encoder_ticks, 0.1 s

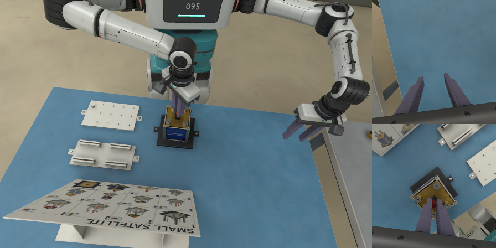R joints 112 23 -107 99 -71 80 128, 434 -69 1010, 0 0 -100, -84 -55 0, 11. L joints 104 45 -107 70 101 -87 11, 559 350 989, 0 0 -100, -20 -98 0, 52. Torso joints 388. Base. Camera 834 -138 1603, -50 13 -86, 12 99 8
3325,2309,832,3179,1242,2953,3508,11,3226,2565,834,2847,3199,1059,2178,52,388,0,0,2048

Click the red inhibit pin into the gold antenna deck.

3321,2309,829,3181,1237,2948,3511,0,3225,2564,834,2846,3200,1059,2178,52,388,0,0,2048
